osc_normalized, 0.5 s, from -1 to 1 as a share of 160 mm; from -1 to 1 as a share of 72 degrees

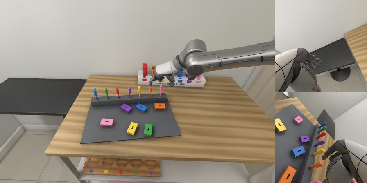R 609 -307 950, 25 -14 -96, 48 88 0, 60, tips 10 -1 133, 16 103 135, 7 47 80, -11 44 71. L 561 353 1128, 0 0 -100, -100 0 0, 104, tips 9 10 133, 25 -112 135, 7 -113 135, -11 -113 131. Base. Head -18 39. Camera 135 -27 1349, 73 -24 -63, -31 -95 0

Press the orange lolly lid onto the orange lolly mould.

[-0.142, 0.012, -0.458, -0.010, -0.020, 0.101, -0.17, 0.000, 0.000, 0.000, 0.000, 0.000, 0.000, 0.000, 0.000, 0.000, 0.000, 0.000, 0.000, 0.002, -0.001, -0.001, 0.000, 0.000, 0.000, -1.00, 0.000, 0.000, 0.000, 0.000, 0.000, 0.000, 0.000, 0.000, 0.000, 0.000, 0.000, 0.000, 0.000, 0.000, 0.000, 0.000, 0.000]
